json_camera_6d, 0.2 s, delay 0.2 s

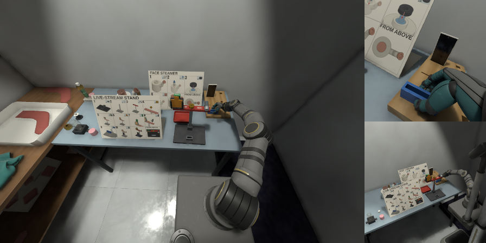R 242 -83 952, -45 54 71, 4 -78 62, 17, tips 12 23 105, 20 53 106, 5 54 105. Base. Head 2 52. Camera 1543, 0 -62 -78
{"arm": {"position": [0.242, -0.083, 0.952], "rotation": [-0.891, -0.311, -0.332, 0.042, -0.783, 0.620], "gripper": 0.017, "thumb": [0.012, 0.023, 0.105], "index": [0.020, 0.053, 0.106], "middle": [0.005, 0.054, 0.105]}, "base": [0.000, 0.000, 0.000], "head": [0.039, 0.900]}

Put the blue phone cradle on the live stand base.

{"arm": {"position": [0.242, -0.095, 0.936], "rotation": [-0.891, -0.311, -0.332, 0.042, -0.783, 0.620], "gripper": 0.002, "thumb": [0.014, 0.038, 0.101], "index": [0.019, 0.044, 0.103], "middle": [0.005, 0.047, 0.102]}, "base": [0.000, 0.000, 0.000], "head": [0.037, 0.897]}
